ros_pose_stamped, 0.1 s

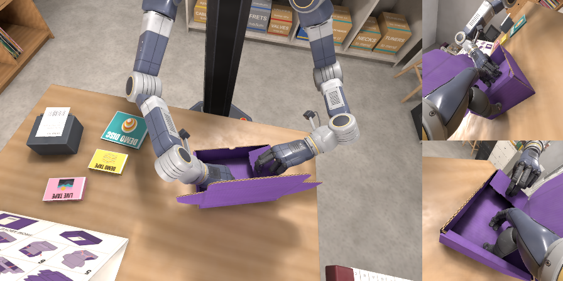R 536 -61 777, 0 0 -100, -10 99 0, 41, tips 16 18 124, 24 75 125, 6 72 125, -10 42 58, -22 41 52. L 508 104 818, 28 -32 -91, -8 93 -36, 53, tips 15 -16 124, 24 -86 125, 6 -82 125, -10 -40 65, -21 -39 59. Base. Camera 786 -120 1475, -50 6 -86, 3 100 5
right_pose: {position: {x: 0.5357, y: -0.0610, z: 0.7767}, orientation: {x: -0.051, y: 0.999, z: 0.000, w: 0.002}}
right_gripper: {position: 0.0407}
right_thumb: {thumb_x: 0.0160, thumb_y: 0.0177, thumb_z: 0.1238}
right_index: {index_x: 0.0238, index_y: 0.0748, index_z: 0.1246}
right_middle: {middle_x: 0.0062, middle_y: 0.0719, middle_z: 0.1245}
right_ring: {ring_x: -0.0102, ring_y: 0.0419, ring_z: 0.0580}
right_little: {little_x: -0.0217, little_y: 0.0406, little_z: 0.0523}
left_pose: {position: {x: 0.5084, y: 0.1042, z: 0.8184}, orientation: {x: -0.066, y: 0.974, z: -0.174, w: 0.131}}
left_gripper: {position: 0.0526}
left_thumb: {thumb_x: 0.0150, thumb_y: -0.0164, thumb_z: 0.1241}
left_index: {index_x: 0.0242, index_y: -0.0860, index_z: 0.1255}
left_middle: {middle_x: 0.0065, middle_y: -0.0820, middle_z: 0.1249}
left_ring: {ring_x: -0.0099, ring_y: -0.0400, ring_z: 0.0654}
left_little: {little_x: -0.0212, little_y: -0.0391, little_z: 0.0592}
base: {forward: 0.0000, left: 0.0000, turn_left: 0.000}

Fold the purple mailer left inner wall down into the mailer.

right_pose: {position: {x: 0.5347, y: -0.0626, z: 0.7597}, orientation: {x: -0.051, y: 0.999, z: 0.000, w: 0.000}}
right_gripper: {position: 0.0256}
right_thumb: {thumb_x: 0.0149, thumb_y: 0.0247, thumb_z: 0.1238}
right_index: {index_x: 0.0239, index_y: 0.0725, index_z: 0.1248}
right_middle: {middle_x: 0.0062, middle_y: 0.0718, middle_z: 0.1246}
right_ring: {ring_x: -0.0103, ring_y: 0.0420, ring_z: 0.0588}
right_little: {little_x: -0.0217, little_y: 0.0406, little_z: 0.0533}
left_pose: {position: {x: 0.5090, y: 0.1081, z: 0.8116}, orientation: {x: -0.064, y: 0.980, z: -0.133, w: 0.136}}
left_gripper: {position: 0.0447}
left_thumb: {thumb_x: 0.0150, thumb_y: -0.0220, thumb_z: 0.1237}
left_index: {index_x: 0.0235, index_y: -0.0832, index_z: 0.1255}
left_middle: {middle_x: 0.0060, middle_y: -0.0798, middle_z: 0.1249}
left_ring: {ring_x: -0.0099, ring_y: -0.0410, ring_z: 0.0634}
left_little: {little_x: -0.0212, little_y: -0.0391, little_z: 0.0572}
